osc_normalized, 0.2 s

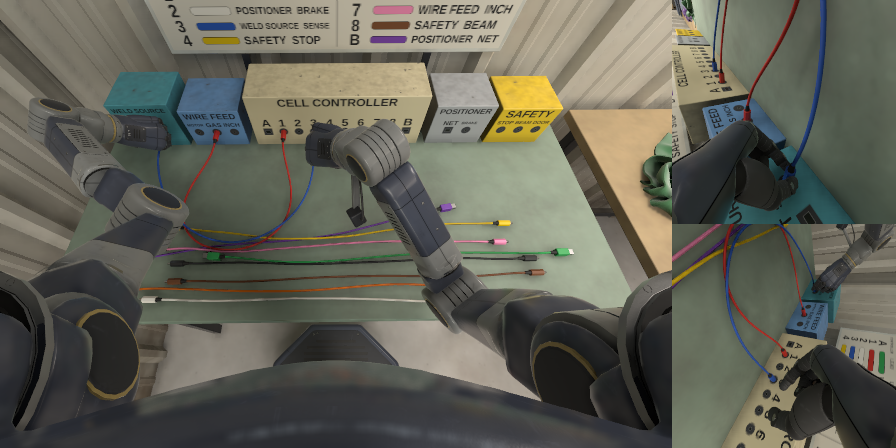R 497 -1 159, 66 -28 -70, 23 96 -17, 13, tips 15 27 125, 15 67 125, 7 44 74, -10 40 66, -21 39 60. L 637 469 55, 70 22 -68, -2 96 29, 2, tips 16 -35 124, 15 -59 126, 6 -45 63, -10 -43 56, -22 -41 51. Base. Head 0 63. Camera 95 1 620, 45 0 -89, 0 -100 0

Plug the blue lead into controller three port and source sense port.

[0.000, 0.000, 0.000, 0.000, 0.000, 0.000, 0.73, 0.000, 0.000, 0.000, 0.000, 0.000, 0.000, 0.000, 0.000, 0.000, 0.000, 0.000, 0.000, 0.000, 0.000, 0.000, 0.024, 0.003, 0.002, 0.000, 0.000, 0.000, 1.00, 0.002, -0.032, -0.019, 0.006, 0.033, -0.025, 0.000, 0.000, 0.000, 0.000, 0.000, 0.000, 0.000, 0.000, 0.000, 0.000, 0.000, 0.000, 0.000, 0.000]
